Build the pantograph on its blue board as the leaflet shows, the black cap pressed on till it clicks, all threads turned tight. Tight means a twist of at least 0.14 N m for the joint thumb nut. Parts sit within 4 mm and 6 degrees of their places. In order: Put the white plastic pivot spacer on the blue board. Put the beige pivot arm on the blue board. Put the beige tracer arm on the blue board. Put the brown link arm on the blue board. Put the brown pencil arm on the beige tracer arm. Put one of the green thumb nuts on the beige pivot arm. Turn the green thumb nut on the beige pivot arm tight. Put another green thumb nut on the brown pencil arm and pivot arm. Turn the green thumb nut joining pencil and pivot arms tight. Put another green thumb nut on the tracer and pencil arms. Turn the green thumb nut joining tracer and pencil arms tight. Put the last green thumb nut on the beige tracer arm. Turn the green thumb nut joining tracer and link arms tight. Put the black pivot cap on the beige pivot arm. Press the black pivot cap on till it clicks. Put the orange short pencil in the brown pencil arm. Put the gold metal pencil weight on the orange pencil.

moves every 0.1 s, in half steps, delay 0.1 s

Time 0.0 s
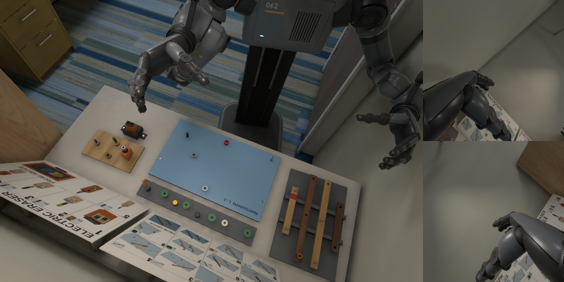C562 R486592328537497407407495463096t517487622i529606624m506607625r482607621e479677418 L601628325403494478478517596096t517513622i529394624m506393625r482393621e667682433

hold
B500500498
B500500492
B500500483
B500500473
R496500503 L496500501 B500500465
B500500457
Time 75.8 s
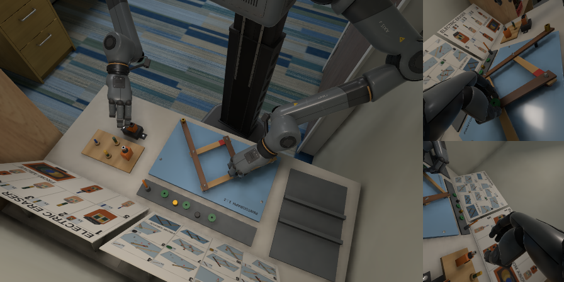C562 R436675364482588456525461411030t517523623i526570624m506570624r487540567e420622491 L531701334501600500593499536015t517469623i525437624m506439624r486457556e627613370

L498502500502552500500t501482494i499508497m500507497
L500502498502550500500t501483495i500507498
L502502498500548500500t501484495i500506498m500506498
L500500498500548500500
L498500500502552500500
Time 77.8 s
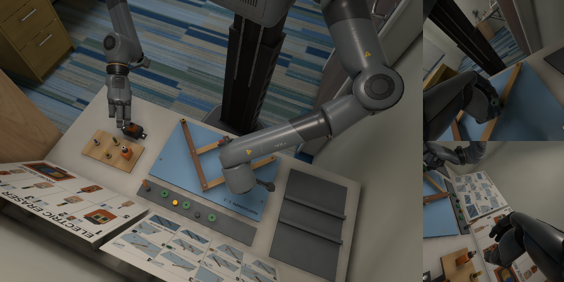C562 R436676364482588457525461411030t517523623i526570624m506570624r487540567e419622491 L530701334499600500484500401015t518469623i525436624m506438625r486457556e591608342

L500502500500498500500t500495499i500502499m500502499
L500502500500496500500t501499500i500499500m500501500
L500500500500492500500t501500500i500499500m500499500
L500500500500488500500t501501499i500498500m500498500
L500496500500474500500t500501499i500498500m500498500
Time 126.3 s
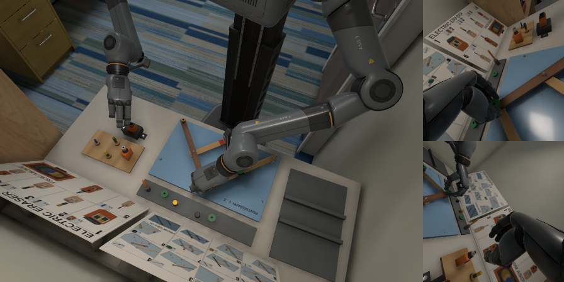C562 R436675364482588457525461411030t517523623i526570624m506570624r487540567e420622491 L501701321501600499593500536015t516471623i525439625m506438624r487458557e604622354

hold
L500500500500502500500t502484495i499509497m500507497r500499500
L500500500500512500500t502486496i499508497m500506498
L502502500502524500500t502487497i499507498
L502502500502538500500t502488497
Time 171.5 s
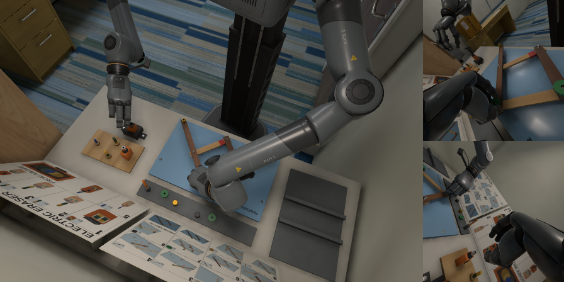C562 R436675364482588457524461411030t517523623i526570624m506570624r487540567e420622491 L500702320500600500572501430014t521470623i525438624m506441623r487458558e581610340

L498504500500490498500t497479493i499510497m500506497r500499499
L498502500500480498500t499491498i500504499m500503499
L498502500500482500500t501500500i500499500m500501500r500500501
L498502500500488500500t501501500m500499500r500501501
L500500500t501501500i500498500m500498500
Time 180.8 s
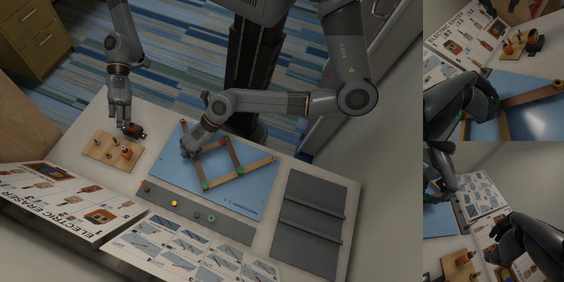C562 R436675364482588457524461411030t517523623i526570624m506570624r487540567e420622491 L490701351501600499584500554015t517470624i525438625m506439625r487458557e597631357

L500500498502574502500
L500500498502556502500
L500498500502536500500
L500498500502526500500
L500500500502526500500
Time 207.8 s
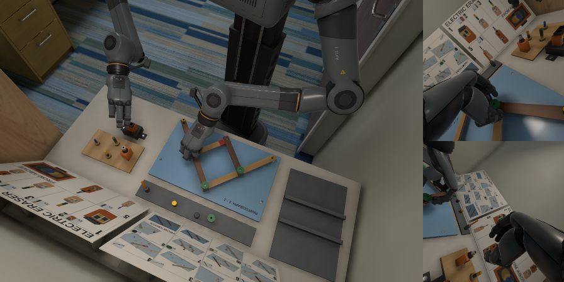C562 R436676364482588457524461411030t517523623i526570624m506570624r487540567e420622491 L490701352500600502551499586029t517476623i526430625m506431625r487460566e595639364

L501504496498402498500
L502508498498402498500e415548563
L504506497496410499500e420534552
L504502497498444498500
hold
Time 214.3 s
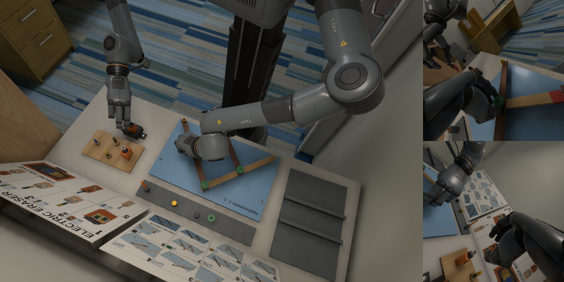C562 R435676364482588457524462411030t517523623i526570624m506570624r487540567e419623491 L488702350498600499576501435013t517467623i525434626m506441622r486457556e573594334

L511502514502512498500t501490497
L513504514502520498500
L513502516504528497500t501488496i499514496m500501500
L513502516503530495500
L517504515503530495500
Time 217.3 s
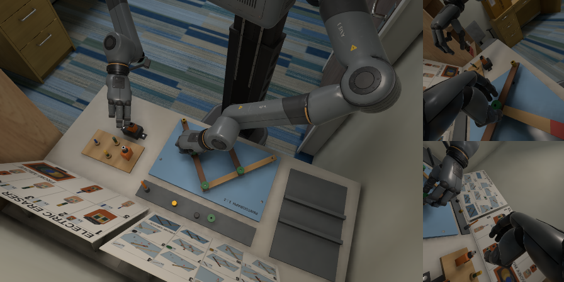C562 R436675364482588457524461411030t517523623i526570624m506570624r487540567e419623491 L490701352500600500595500469029t517476623i526430624m506431625r487460567e582597336

L498500500500450500500
L500502500500436500500
L500500498498426502500
L500500500498410500500e533600573
L500500500498394500500
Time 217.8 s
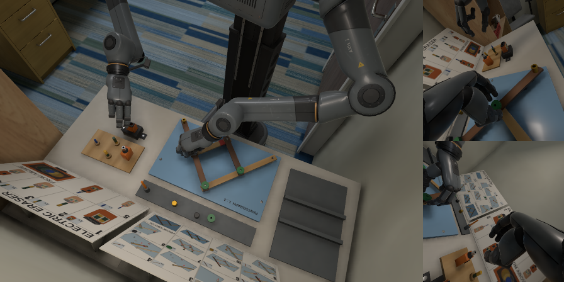C562 R436675364482588457524461411030t517523623i526570624m506570624r487540567e419623491 L490701351500600500597499524029t517476623i526430624m506431625r487460567e597619348

L498500498498386500500e481602576
L498502498498384500500
L496504501498386498500e429588573
L498508502498386498500
L498510502498386498500e399564572
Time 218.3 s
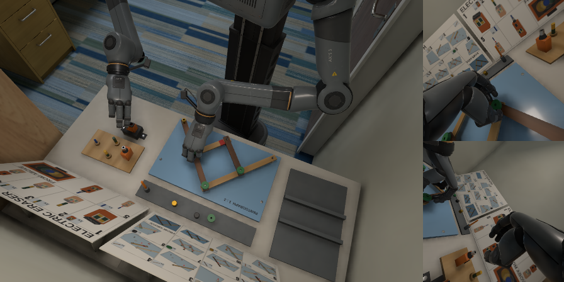C562 R436675364482588457524461411030t517523623i526570624m506570624r487540567e419623491 L491701350499600501526500597029t517476623i526430624m506431625r487460567e591644368

L499508504499396496500e401546562
L497504505499438496500
hold
hold
Lm500501499
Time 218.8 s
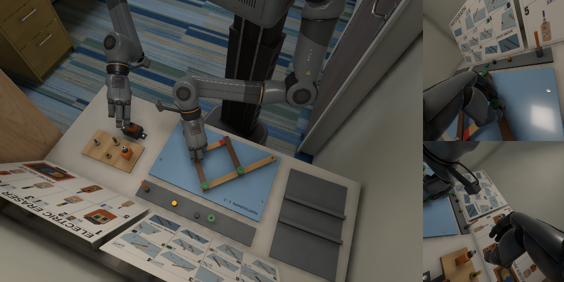C562 R435675364482588457524461411030t517523623i526570624m506570624r487540567e419623491 L491702351500600500467500594029t517476623i526430624m506431625r487460567e573654381

Lt500496500i500504500m500505500
hold
L498502502500504500500i500505500m500505500
L498502500500506500500t500495500i500505500m500504500
L500502500502508500500
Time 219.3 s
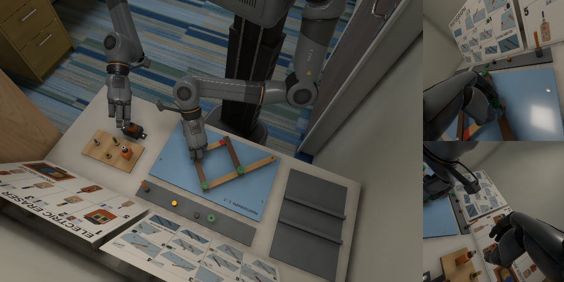C562 R435675364482588457524461411030t517523623i526570624m506570624r487540567e419623491 L491702351500600499468500595021t517473623i525435625m506436625r487460567e573654381

L498502500502510500500t500496500m500500499
L498504502500522498500t500496499m500503499
L498502502500536498500t501487496i500506498m500507497r500500497
L500502502500554500500t501480493i499510496m500511495
L500502500500570500500t501480493i499511496m500512495r500500497e563466453
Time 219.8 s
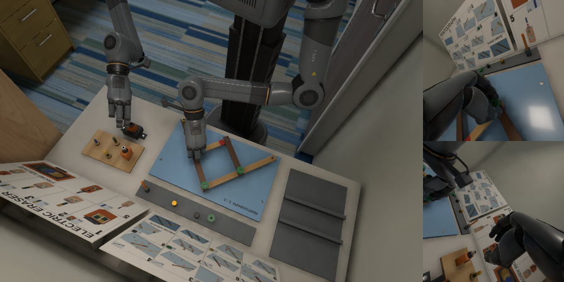C562 R436675364482588457524461411030t517523623i526570624m506570624r487540567e420623491 L491702351501600500489500599016t518470623i525438624m506437624r487460565e577653378

L500502500500578500500t501480493m500512495r500500497
L500502500502580500500i499511497r500500497
L500502500502580500500r500500497e556444448
L500502500500580502500r500500497
L500502500500580502500
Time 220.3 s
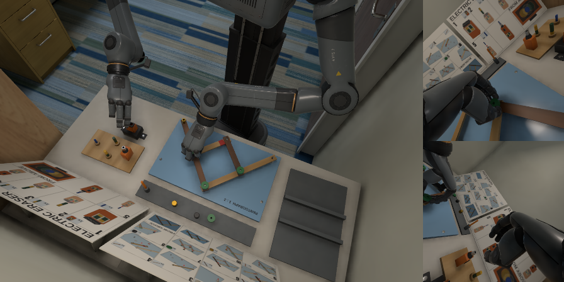C562 R436675364482588457524461411030t517523623i526570624m506570624r487540567e419623491 L490702351501600500557500582014t518469623i525439624m506438624r487460560e593642366

L500500500502580500500t500481494i499509497m500510496r500499498
L500500500502580500500t500483494i499508497r500499498e510424441
L500502500502578502500t500483495m500509497
L500502498502558502500t501484496i500507498r500499499
L500500498502538500500t501484495
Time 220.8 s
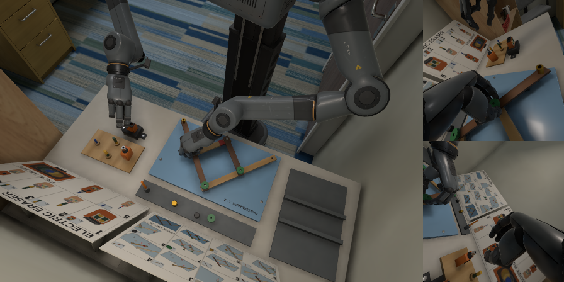C562 R436675364482588457524461411030t517523623i526570624m506570624r487540567e420623491 L490702351500600499597500524015t517470623i525439624m506438624r487459557e598623352

L500500500500528500500t501484495m500508497r500499499
L500502500500526500500t501485496i500506498r500499499
L500500500500492500500t500486496
hold
Lt501486496m500508497
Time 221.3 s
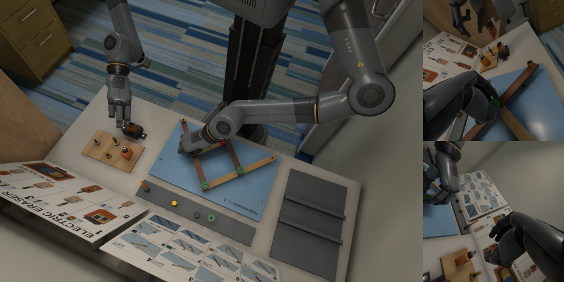C562 R436676364482588457524461411030t517523623i526570624m506570624r487540567e420623491 L490702351500600500599500513015t516470623i525439624m506438625r486457556e596617347

hold
hold
L500500498502510500500
L500500500502524500500
L500500500500538500500t502487497i500505499
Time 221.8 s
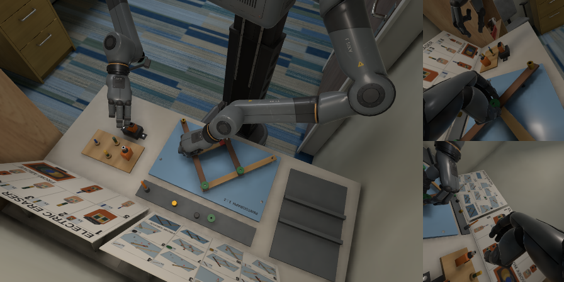C562 R436675364482588457524461411030t517523623i526570624m506570624r487540567e419623491 L490702351500600500600500508015t516470623i525439624m506438625r486457556e596618347

L500500500500546500500t501487496m500507497
L500500500502544500500
L498502500502538500500t501488496
L498502502500536500500
L499502504500536498500e399406469
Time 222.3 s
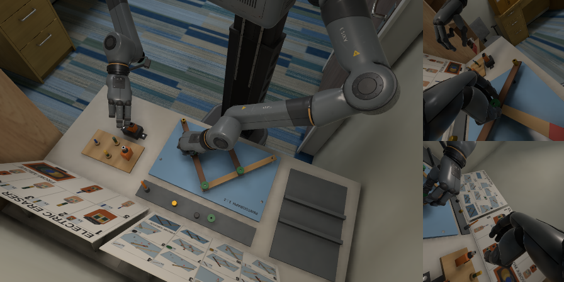C562 R436675364482588457524461411030t517523623i526570624m506570624r487540567e420623491 L490702352499600500595501470016t517471623i525439624m506439624r486457556e586602338

L495504507502532500500t500484496i500506498m500507497
L498502500500526498500t501482495m500507497e352390499
L501500496497524496500
L502500498500524498500t500482495e404454521
L500500498500524498500e444482514
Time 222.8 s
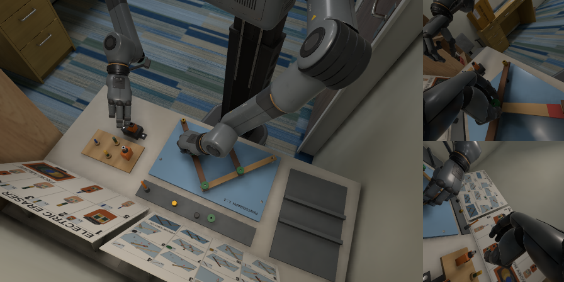C562 R435676364482588457524461411030t517523623i526570624m506570624r487540567e419623491 L490702352499600500584500446015t518471623i525439624m506439624r486457556e554577335

L498500502500526500500t499484495e475500506
L498500502500528500500e492512501
L496500503502540500500t499486496e498524498
L498502502502552500500e488522502
L500502502500562498500t500487496
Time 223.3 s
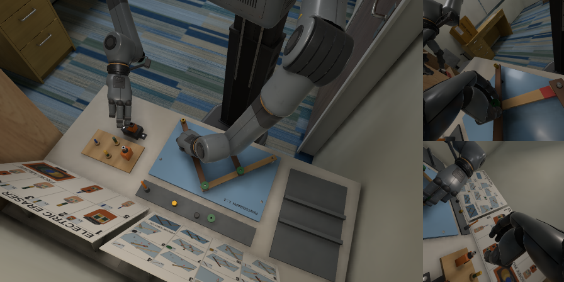C562 R436675364482588457524461411030t517523623i526570624m506570624r487540567e419623491 L490702352499600500564501423015t517470623i525438624m506438625r486457556e547577337

L500502502500572498500t499487496
L498502502500564498500e469524509
L500502502502534498500
Lt496486496
L500502502500502500500
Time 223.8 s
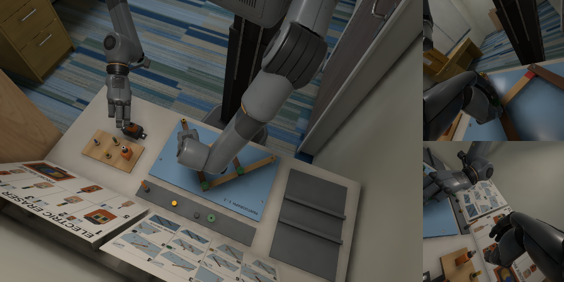C562 R435676364482588457524461411030t517523623i526570624m506570624r487540567e420623491 L490702352500600500523500403015t519470623i525438625m506439624r486457556e540582339

hold
L500500502500504500500
L500500502500518500500
L500500500500528500500e489514504
L500500500500520500500t495486496
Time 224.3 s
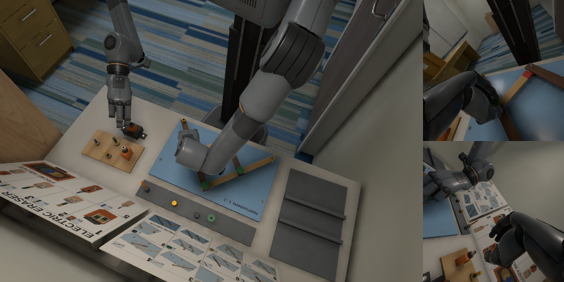C562 R436675364482588457524461411030t517523623i526570624m506570624r487540567e420623491 L490702352500600500515500401015t519470623i525438625m506439624r486457556e539582339

L500500500500508500500
L498500500
Lt494487496
L498500500500504500500
L498500500500514500500t494488496i500506498m500506498e500508502
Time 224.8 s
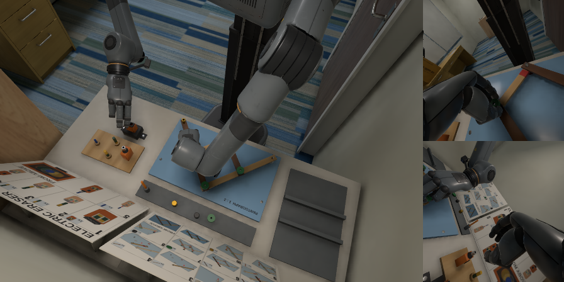C562 R436675364482588457524461411030t517523623i526570624m506570624r487540567e419623491 L490702352500600500510500400015t519470623i525438625m506439624r486457556e538584340

L498500500500520500500t494488496
L498500500500514500500t493488496
L498500500m500507497
hold
hold
L498500500500490500500t495491498i500505499m500505498e519510491
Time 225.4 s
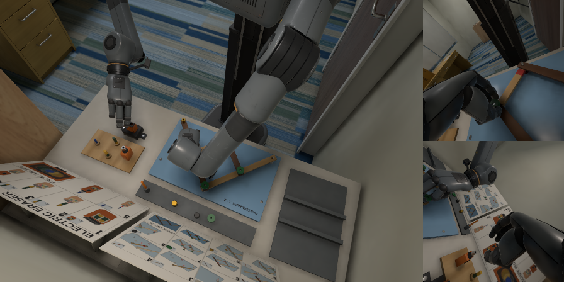C562 R436675364482588457524461411030t517523623i526570624m506570624r487540567e420622491 L490702352500600500500500400015t518470623i525438624m506438625r486457556e537585340

L496500501500478500500t499497499i500501499m500502499e530510487
L498500500500480500500t500501500i500499500m500499500e529508489
L498500500500486500500i500498500m500499500
L498498500t500502500i500498500m500498500e513504496
L498494500t500502500i500497500m500498500e511504496
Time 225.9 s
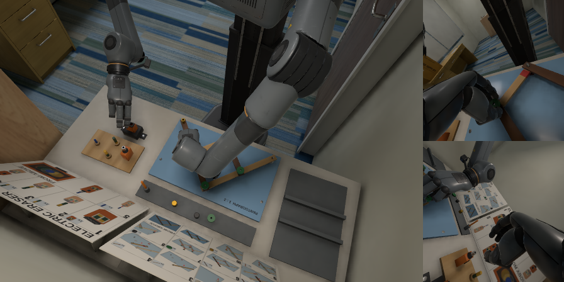C562 R436675364482588457524461411030t517523623i526570624m506570624r487540567e419623491 L490702352500600499514499401019t518472624i525437624m506437625r486457556e543586338

L500482500t500505500i500495500m500494500r500501502e517500493
L502474498500496500500t499505500r500501505e525492492
L505474483500478500500t499503500i500497500r500500506e545492488
L512480465500458500500t499500500r500501505e568502484
L519490448500438500500r500501505e587508485
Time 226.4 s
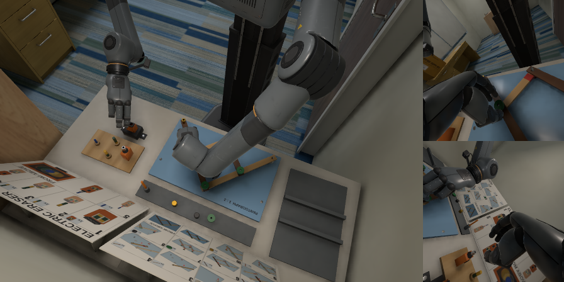C562 R435675364482588457524461411030t517523623i526570624m506570624r487540567e420622491 L490697350500600499521499402030t518477624i526431624m506430625r487458561e550585336

L522496437500424500500e587508489
L521498432500420500500r500501503e578502495
L521500432500420502500e573500500
L521500433500418502500
L521500435500418500500
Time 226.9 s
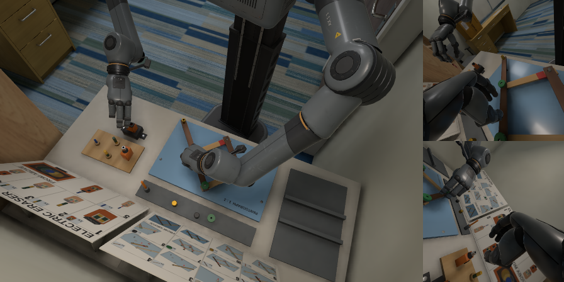C562 R436675364482588457524461411030t517523623i526570624m506570624r487540567e419623491 L495696333501600500578500437029t517477624i526431624m506430625r487460566e571586334

L521502433498418500500
L523502433498418500500
L523500433498418500500
L521500433498418500500
L521500433498418500500
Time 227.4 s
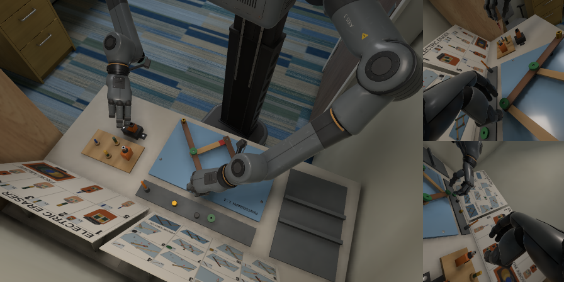C562 R436675364482588457524461411030t517523623i526570624m506570624r487540567e419623491 L501696315500600501600500510029t517476624i526431624m506430625r487460567e586587336

L521502435498422500500
L518508442498428500500
L514514451498438500500
L507528470498462498500
L502536489500484498500
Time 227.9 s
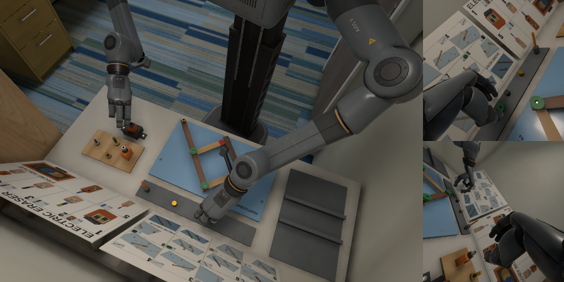C562 R436675364482588457524461411030t517523623i526570624m506570624r487540567e419623491 L507697298499600500570500571029t517476624i526431624m506430625r487460567e591593338

L500526498
hold
L500500502498500500500
hold
hold
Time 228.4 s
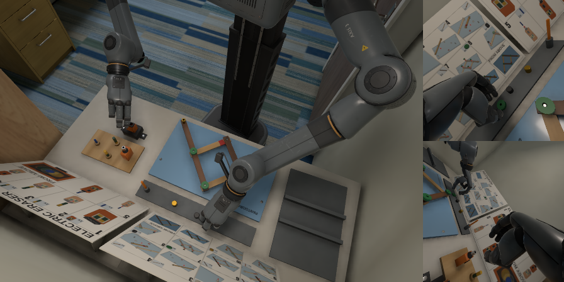C562 R436675364482588457524461411030t517523623i526570624m506570624r487540567e419623491 L507702297500600500565500576029t517476624i526431624m506430625r487460567e590597338

L491516495
L486534492500502500500
L491542493
L497536496
L500522502
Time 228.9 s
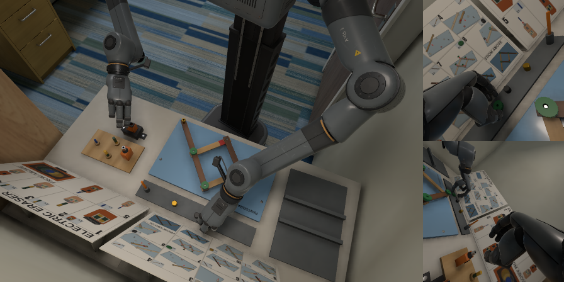C562 R436676364482588457524461411030t517523623i526570624m506570624r487540567e419623491 L506708296500600500565500576029t517476624i526431624m506430625r487460567e587602338

hold
hold
L500502500
Lt500497500i500502500m500504500
Lt500495500i500504500m500506500
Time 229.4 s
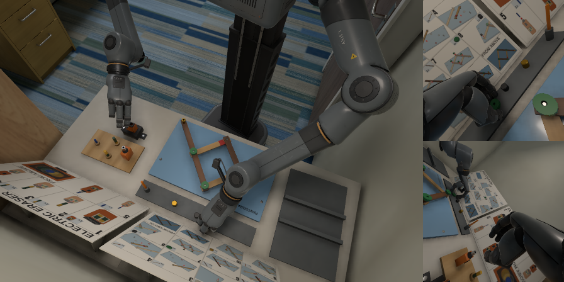C562 R436675364482588457524461411030t517523623i526570624m506570624r487540567e419623491 L506710296500600500565500576029t517476624i526431624m506430625r487460567e586605339

Lt500495500
Lt500495500i500504500m500506500
Lt500495500i500504500m500506500
Lt500494500i500504501m500506500
Lt500499499i500504500m500500499
